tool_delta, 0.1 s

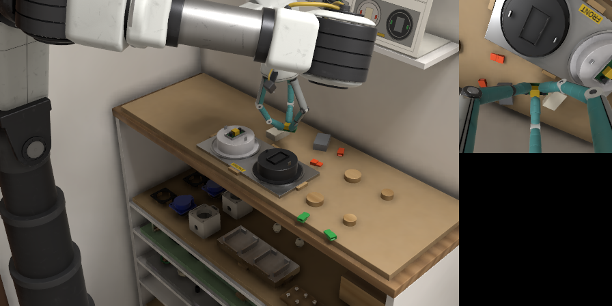R 114 735 1239, 12 97 19, -66 -6 75, 13, tips 0 -14 199, 11 6 199, -12 7 199. Base. Camera 1688, -1 55 84, 100 2 0

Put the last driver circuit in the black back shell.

R527481486490504452487t500507498i491497497m510493496 B500500500
